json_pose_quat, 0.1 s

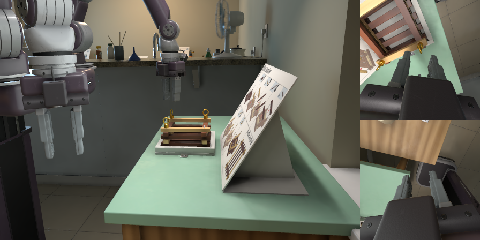R 304 -371 173, 1 -1 -100, -90 -43 0, 36. L 388 207 157, 0 0 -100, -82 58 0, 35. Base. Camera 565 -816 338, -14 96 -25, 99 14 -2
{"right": {"position": [0.304, -0.371, 0.173], "rotation": [0.002, 0.845, -0.534, 0.006], "gripper": 0.036}, "left": {"position": [0.388, 0.207, 0.157], "rotation": [0.002, 0.460, -0.888, -0.002], "gripper": 0.035}, "base": [0.000, 0.000, 0.000]}

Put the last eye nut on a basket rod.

{"right": {"position": [0.302, -0.372, 0.173]}, "left": {"position": [0.387, 0.205, 0.157]}, "base": [0.004, 0.005, -0.003]}
